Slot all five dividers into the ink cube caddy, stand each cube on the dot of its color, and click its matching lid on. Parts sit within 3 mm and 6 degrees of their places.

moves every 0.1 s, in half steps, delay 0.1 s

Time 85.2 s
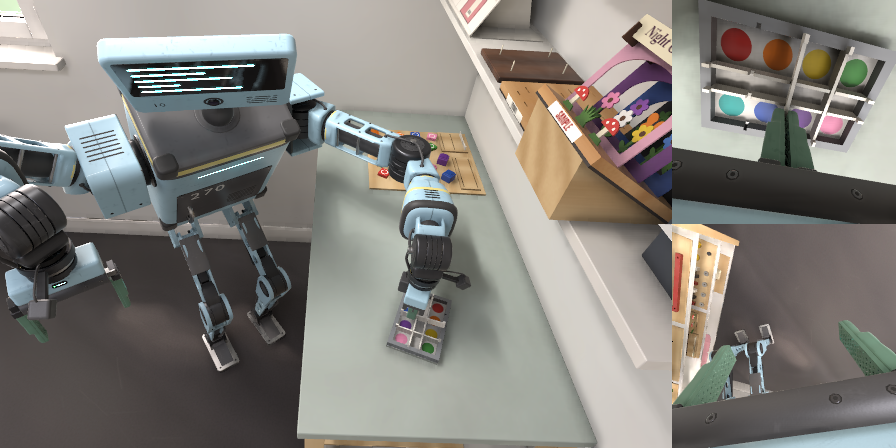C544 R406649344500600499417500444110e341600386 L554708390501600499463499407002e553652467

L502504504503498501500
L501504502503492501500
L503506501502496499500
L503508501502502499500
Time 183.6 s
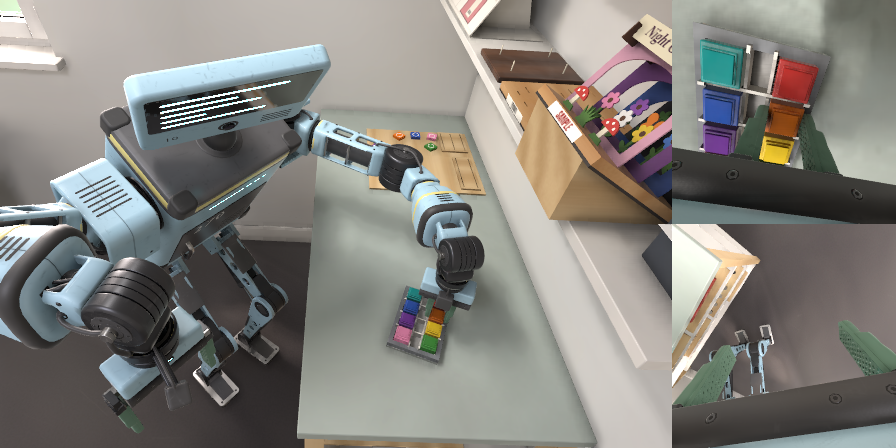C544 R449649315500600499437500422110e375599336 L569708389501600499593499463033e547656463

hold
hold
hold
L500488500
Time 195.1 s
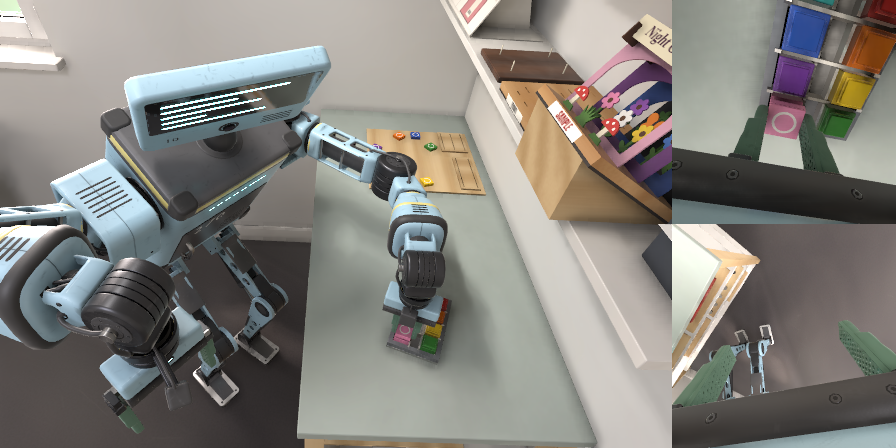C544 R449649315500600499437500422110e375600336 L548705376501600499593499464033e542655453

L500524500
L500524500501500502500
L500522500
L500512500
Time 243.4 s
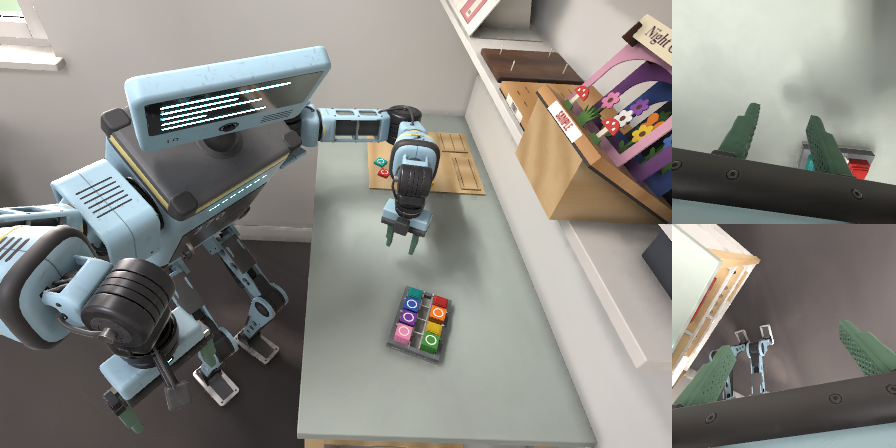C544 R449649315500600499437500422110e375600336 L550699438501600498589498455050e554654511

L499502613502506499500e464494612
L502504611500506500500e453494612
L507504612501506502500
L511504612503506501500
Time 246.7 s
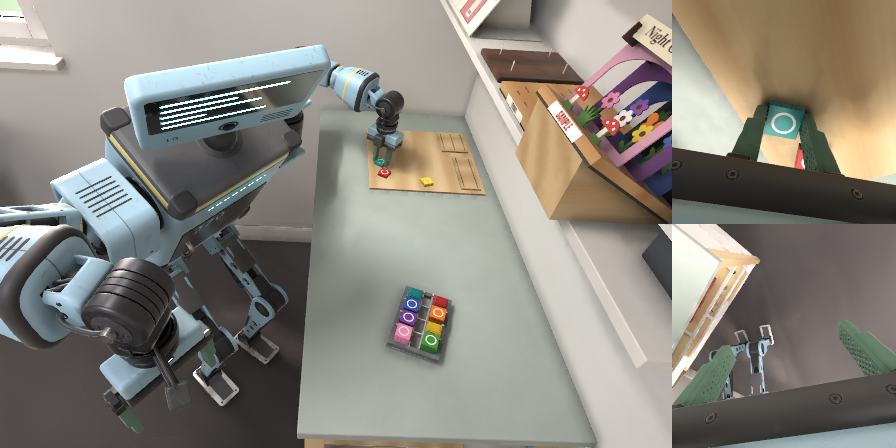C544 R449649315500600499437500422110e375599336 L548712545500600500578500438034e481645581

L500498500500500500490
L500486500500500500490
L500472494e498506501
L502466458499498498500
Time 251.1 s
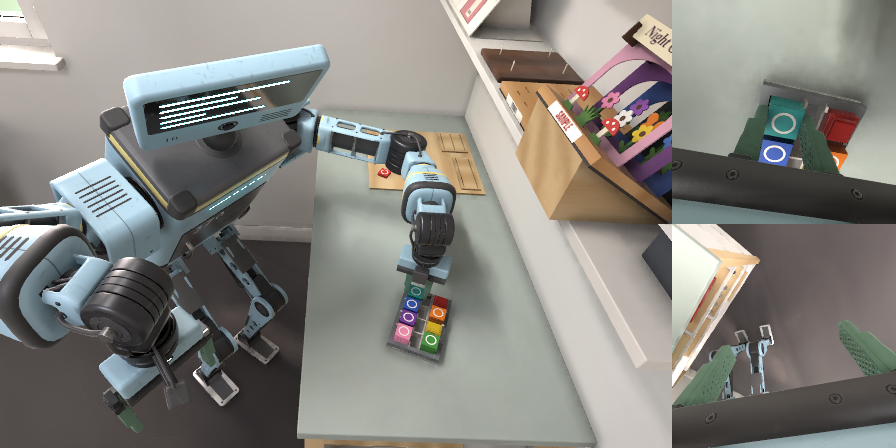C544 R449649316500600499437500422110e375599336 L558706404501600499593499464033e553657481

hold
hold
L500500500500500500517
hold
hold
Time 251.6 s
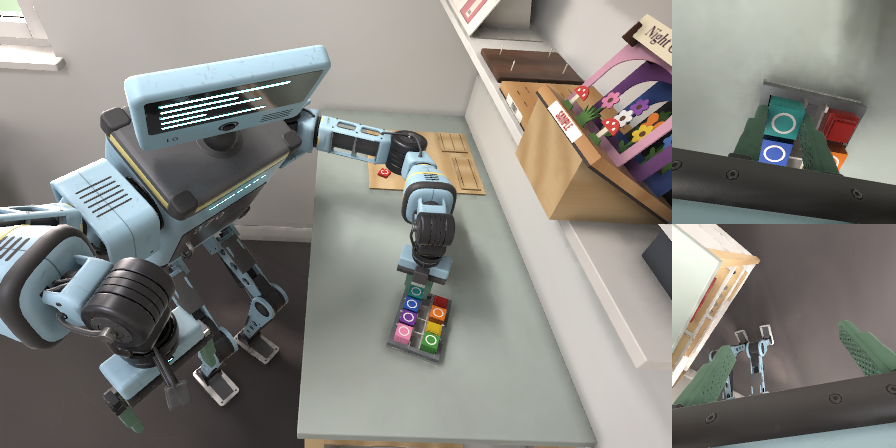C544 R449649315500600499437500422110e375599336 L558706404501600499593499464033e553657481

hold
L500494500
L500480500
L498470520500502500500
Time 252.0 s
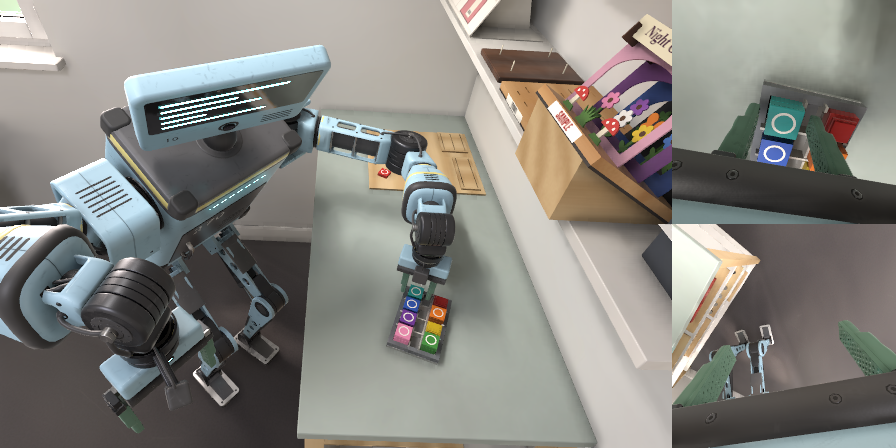C544 R449649315500600499437500422110e375599336 L558706404501600499593499464050e553656481

L496470558
L498476590502504499500
L497486603500504500500
L495494604500504500500
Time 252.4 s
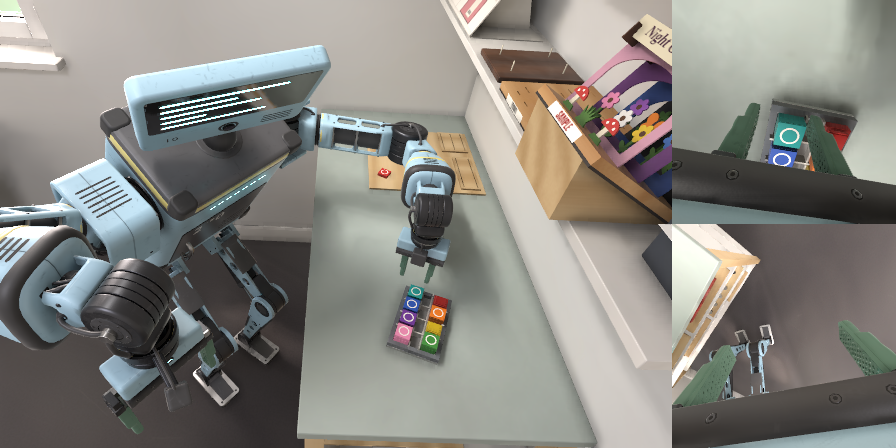C544 R449649315500600499437500422110e375599336 L557700415501600499593498462050e555654492

L496498606500504500500
L495498604503504501500
L494500606503504501500e479492602
L494502606501506502500e471490603
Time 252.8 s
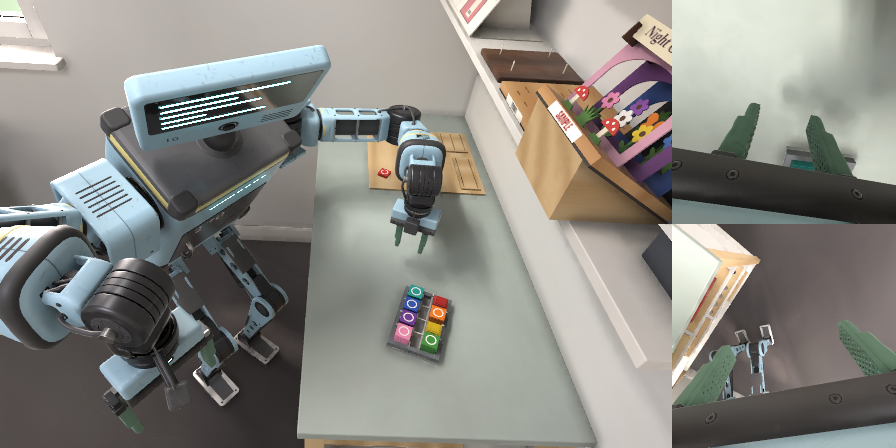C544 R449649315500600499437500422110e375599336 L556699438502600499591498459050e553654514

L496502606
L495504604500504500500
L495504604502506499500
L495504604
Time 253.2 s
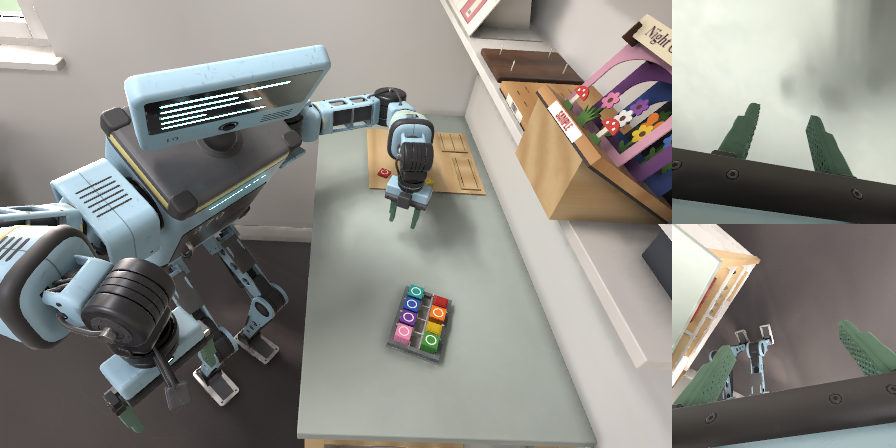C544 R449649315500600499437500422110e375599336 L554699461501600499590498456050e545652538

L499506604501504502500
L504506604501504502500
L507506605501504502500
L504508604500504500500
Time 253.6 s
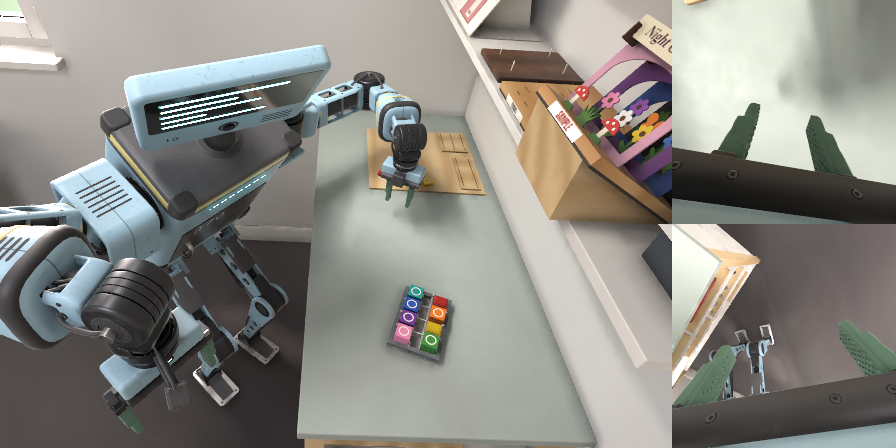C544 R449649315500600499437500422110e375599336 L554700484501600499588499453050e530650557

L499510604500504500500e415488561
L493510604502504499500e414496553
L489510604502504499500
L484512597500504500500
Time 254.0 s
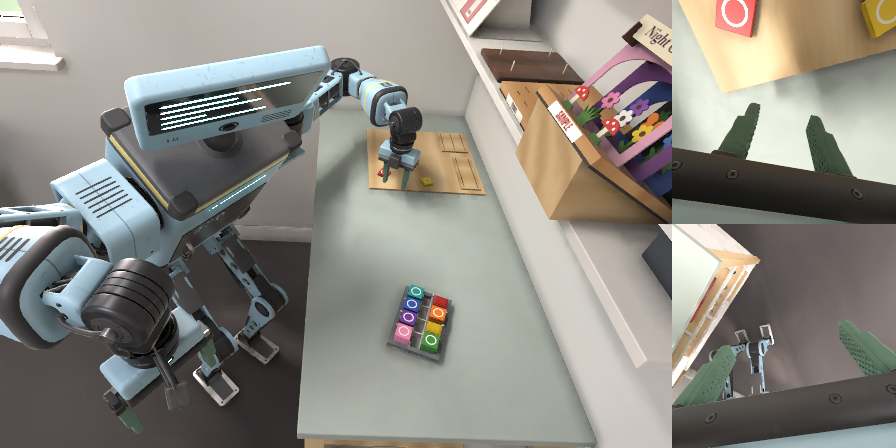C544 R449649315500600499437500422110e375600336 L554702507501600499587499450050e511647572

L484516589501504502500
L487518573
L494516550
L499512529500502500500
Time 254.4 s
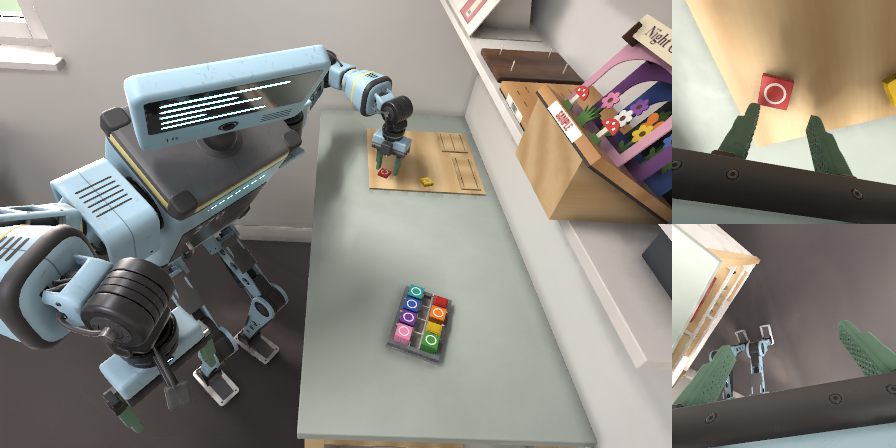C544 R449649316500600499437500422110e375599336 L550706526501600499585499448050e494645578

hold
hold
hold
L500500500
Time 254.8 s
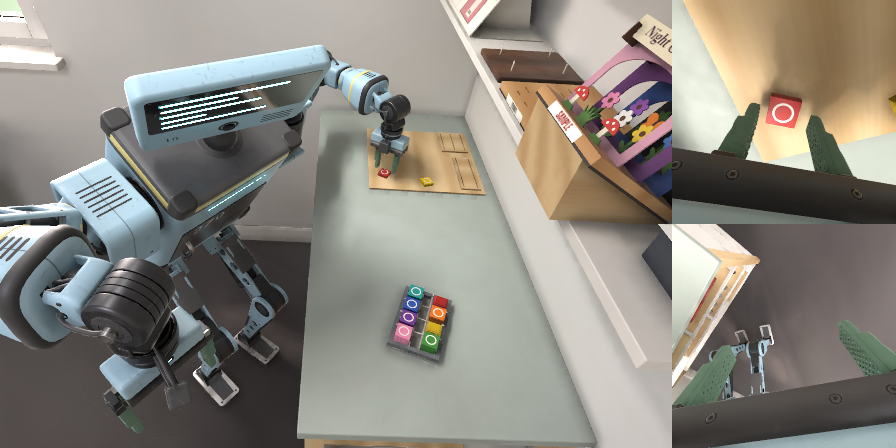C544 R449649315500600499437500422110e375599336 L550707530501600499585499447050e491644579

L500502500
L500512500
L500522500e504506498
L500522500e504508498
L500518500
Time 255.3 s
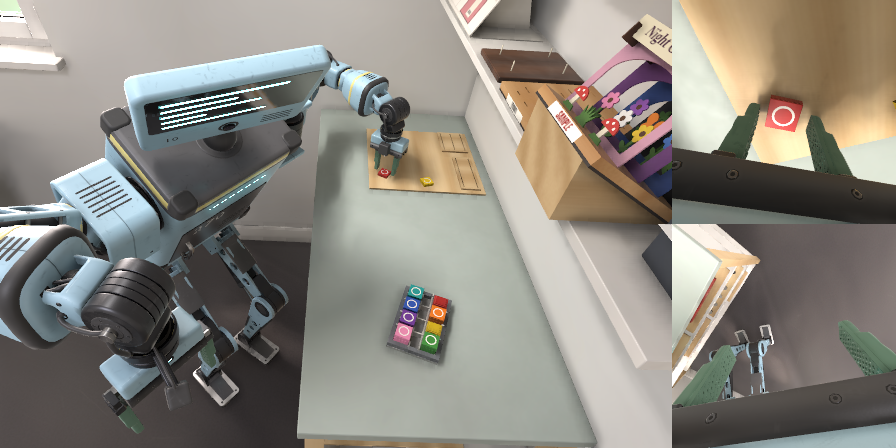C544 R449649315500600499437500422110e375600336 L550710530500600499585499447050e491645579

L500512500
hold
hold
L500498500500500500460
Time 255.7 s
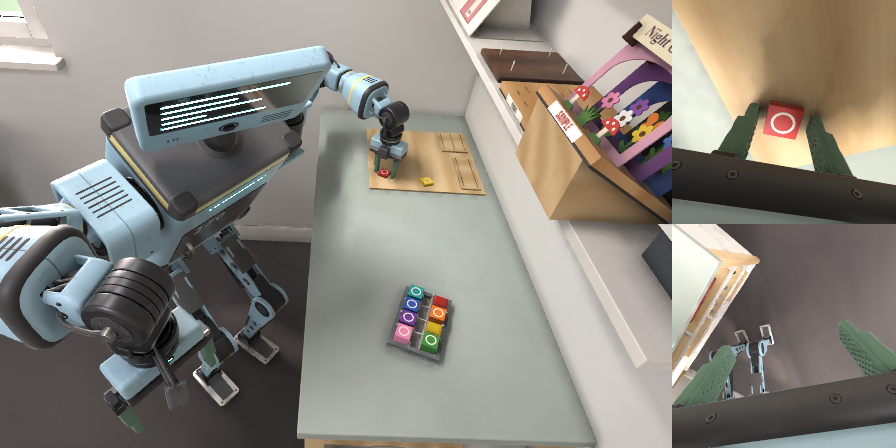C544 R449649315500600499437500422110e375600336 L550712530500600499585499447050e492645579

L500500500500500500460
L500500500500500500460
hold
hold
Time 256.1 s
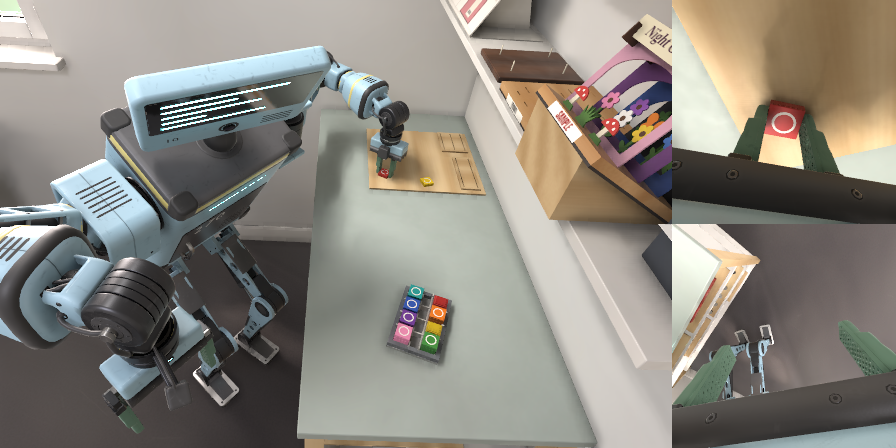C544 R449649315500600499437500422110e375600336 L550712530500600499585499447033e492645579

L500496500
L500492496
L504482468500498500500
L510472435
L516474411500496500500
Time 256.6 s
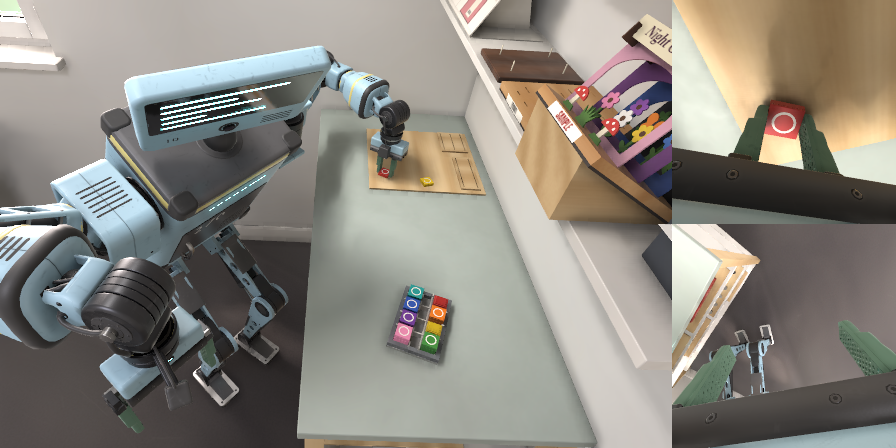C544 R449649316500600499437499422110e375600336 L550710527501600499585499448033e494645578

L518480395500496500500
L518484391500496500500
L517484389500496500500
L517486389500496500500
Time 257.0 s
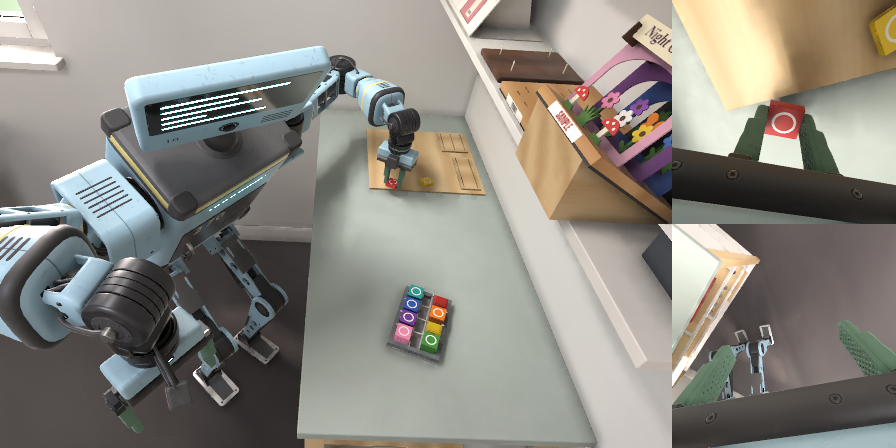C544 R449649315500600499437499422110e375600336 L554705506501600500587499450033e513647571

L517490389500496500500
L519490388499496498500
L518490391499496498500e578510412
L518492391500496500500
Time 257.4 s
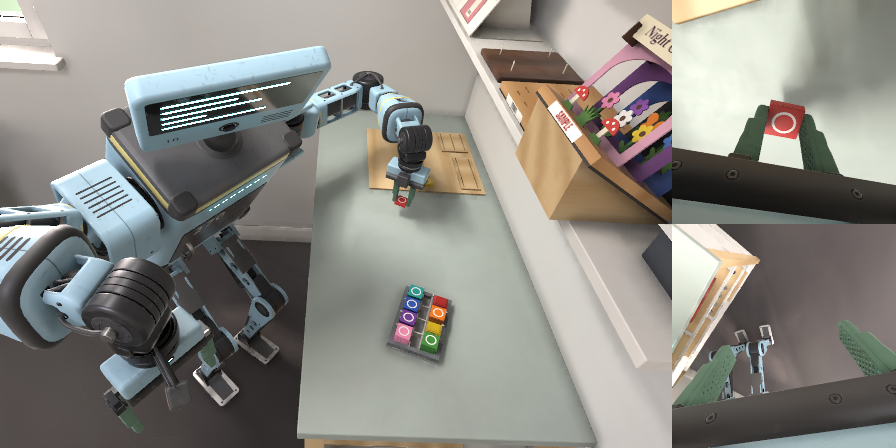C544 R449649315500600499437499422110e375600336 L558702482501600500588499453033e534651554

L519492388499496498500
L517494389497494499500
L516494392
L518494391500496500500e537498394
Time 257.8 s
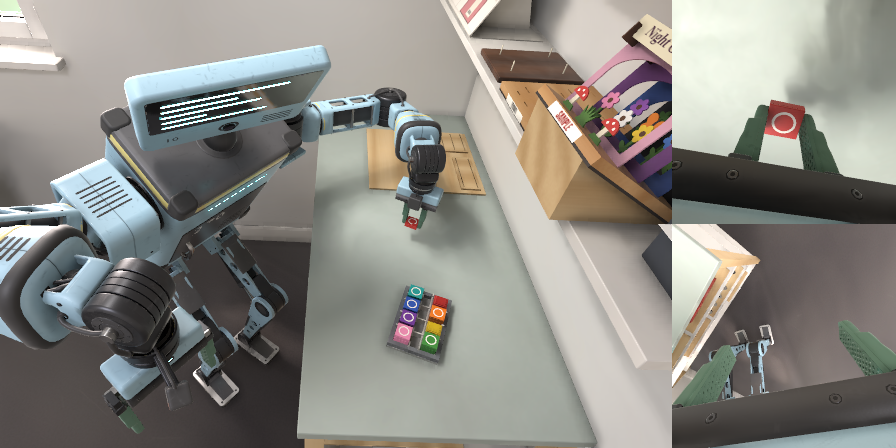C544 R449649315500600499437499422110e375599336 L563701457501600500590499456033e548653532

L518494391500496500500
L517496389499496498500
L517498389497496499500
L516500392497496499500
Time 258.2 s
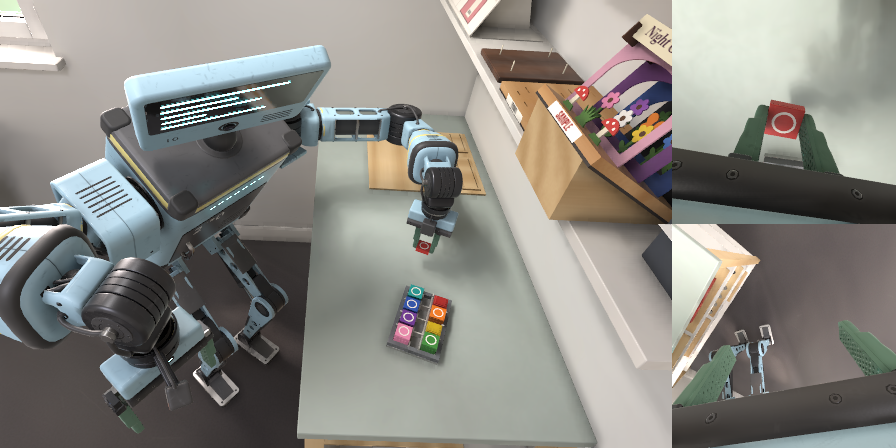C544 R449649315500600499437499422110e375599336 L567700433501600500591499459033e555653508

L516502392499496498500
L516504396499496498500
L516506407500496500500
L513510432
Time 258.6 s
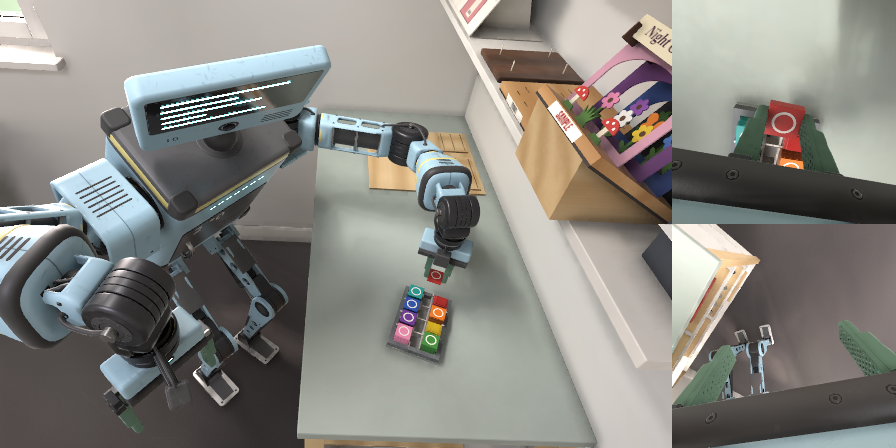C544 R449649315500600499437499422110e375599336 L571700409501600500593499462033e554653484

L508512456497498499500
L505510481
L502504495
hold
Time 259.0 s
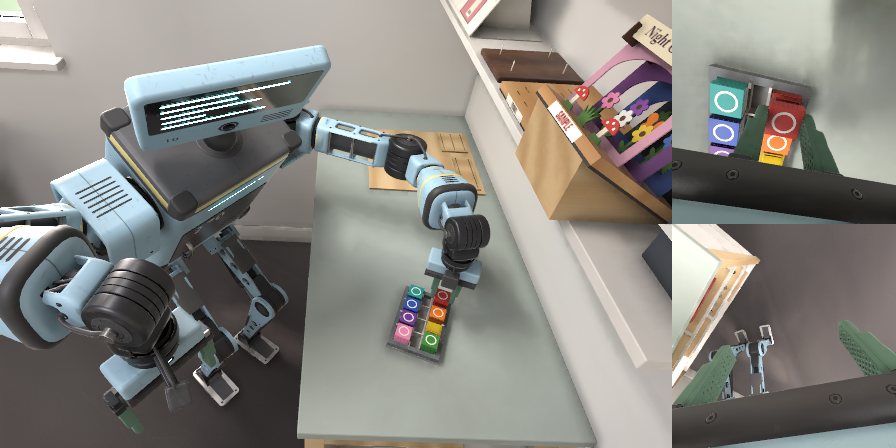C544 R449649315500600499437499422110e375599336 L573702398501600499593499464033e551653472

hold
L501510502
L501520502
L501524502
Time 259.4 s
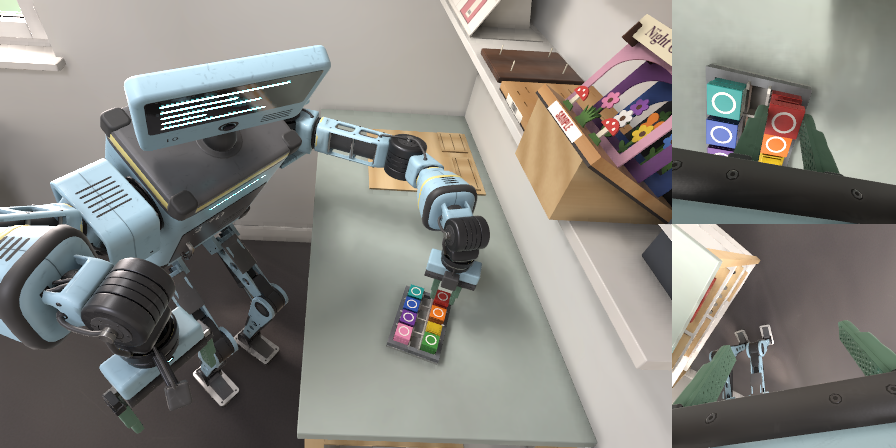C544 R449649315500600499437500422110e375599336 L573704398501600499593499464033e551654472

L500522500
L502522499
L500526500
L500526500502500499500
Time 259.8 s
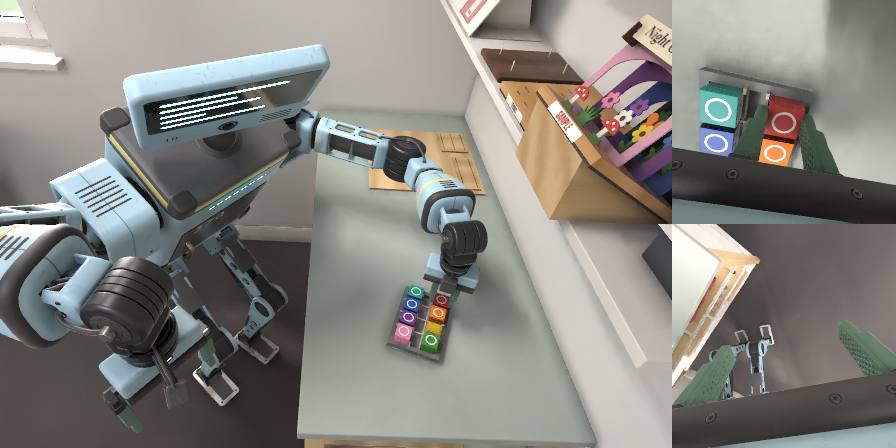C544 R449649316500600499437500422110e375599336 L573706399501600499593498464033e551656473

L500524500
L501514502
L501504502
L501502502
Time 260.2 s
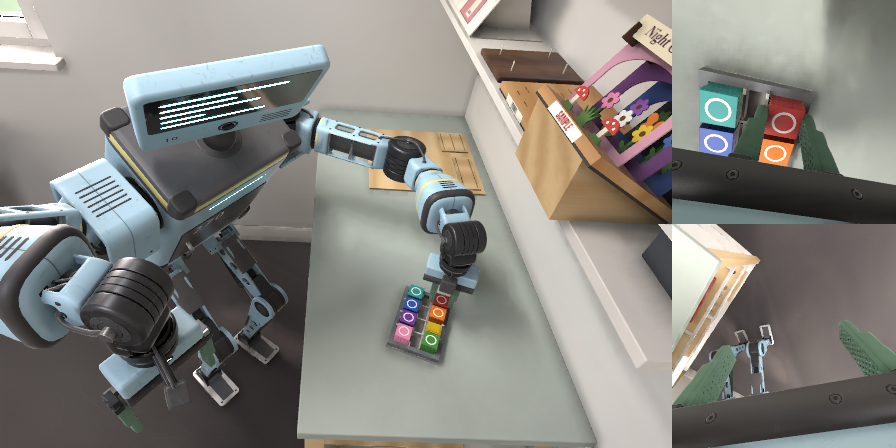C544 R449649316500600499437500422110e375600336 L573706398502600499593498464033e551656472

hold
hold
L500502500500500500517
hold
hold
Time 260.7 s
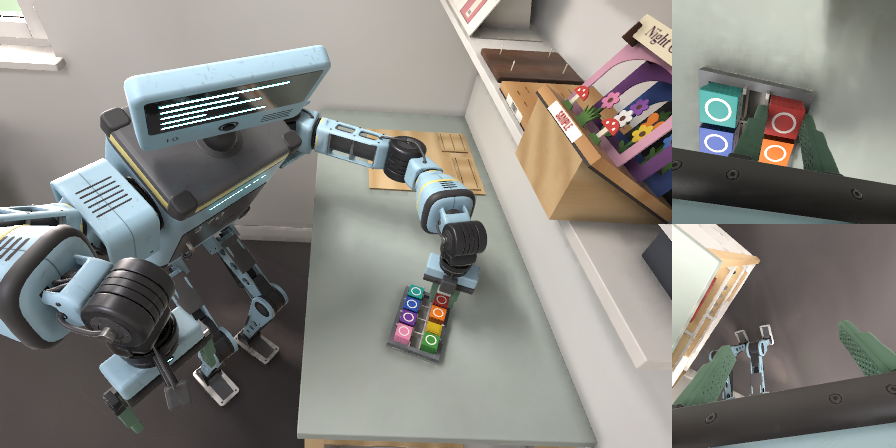C544 R449649315500600499437500422110e375600336 L573707398502600499593498464039e551656473

hold
L500490500
L500476500
L503470523500496500500
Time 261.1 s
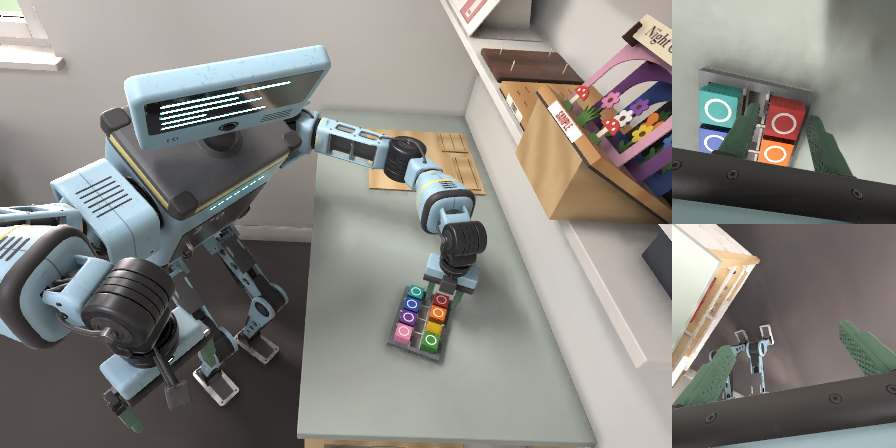C544 R449649315500600499437500422110e375599336 L573706399502600499593498464050e551655473

L508470562500490500500
L511478595500486500500
L512486608500484500500
L512494609501482502500e509494607
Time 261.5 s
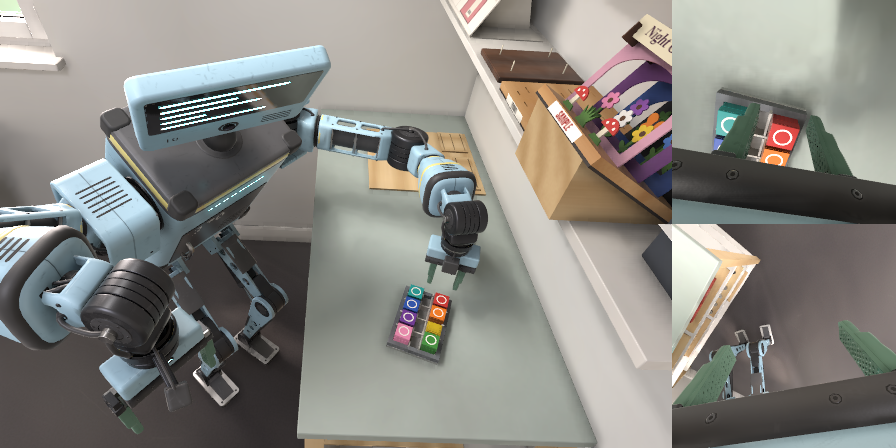C544 R449649315500600499437500422110e375599336 L574700410502600499595498470050e554653485

L512498609501482502500
L511498610501482502500
L511500610501482502500
L513502611500482500500
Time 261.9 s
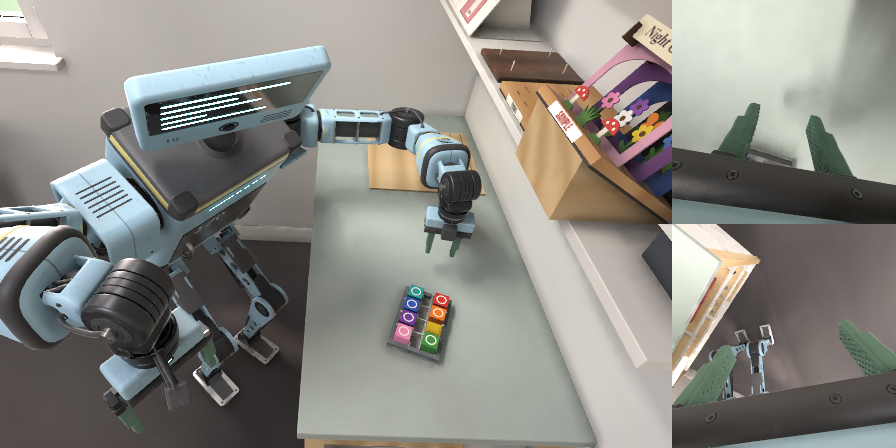C544 R449649315500600499437500422110e375600336 L576699435502600499599498483050e555653508

L513504611500484500500
L511504610501484502500
L511504612501482502500
L512506609501482502500
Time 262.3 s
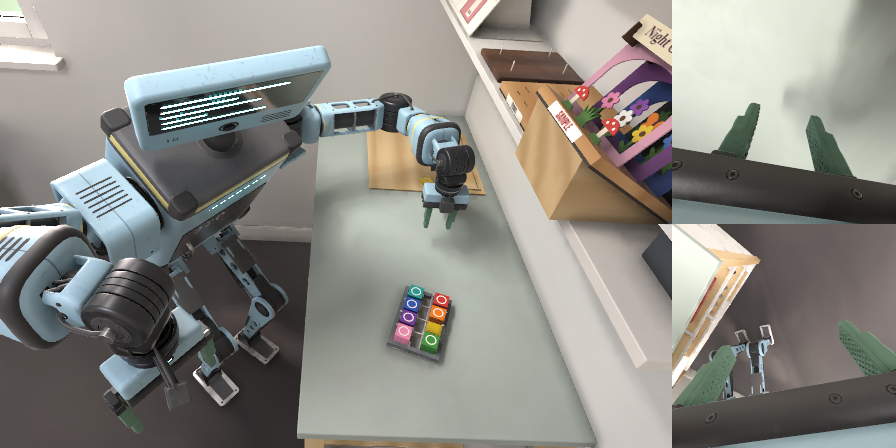C544 R449649315500600499437500422110e375600336 L579699459501600499600499496050e549653530

L512508609500482500500
L511508610500482500500
L511508612501482502500
L513508611501482502500
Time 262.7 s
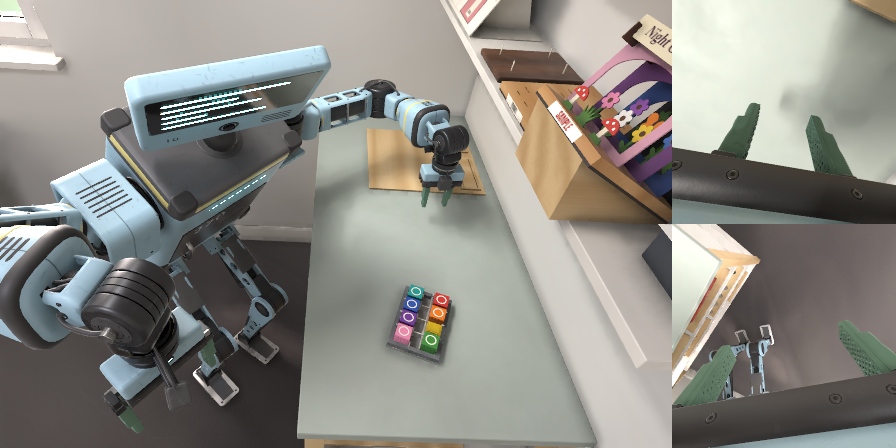C544 R449649315500600499437500422110e375600336 L581701484501600499599499510050e539652548

L512512609502484499500
L511514606502484499500
L510516598500484500500
L508516579500486500500
